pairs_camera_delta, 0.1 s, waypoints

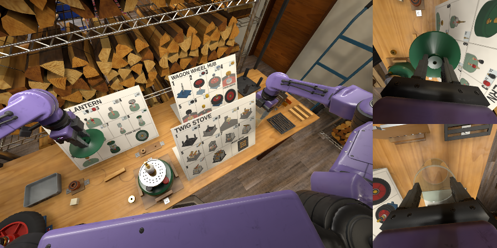R 394 -67 776, 1 55 84, 53 71 -47, 72. L -402 64 547, 0 55 83, -26 -80 53, 34. Base. Camera 714, 0 -55 -84

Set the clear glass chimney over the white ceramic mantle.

R: position x=+0 y=+0 z=+0 rotation rx=+0.0 ry=+0.2 rz=+0.3 grip=+10 | L: position x=+0 y=+0 z=+0 rotation rx=+0.1 ry=-0.7 rz=+0.4 grip=-34 | base forward=+0 left=+0 turn_left=+0.0
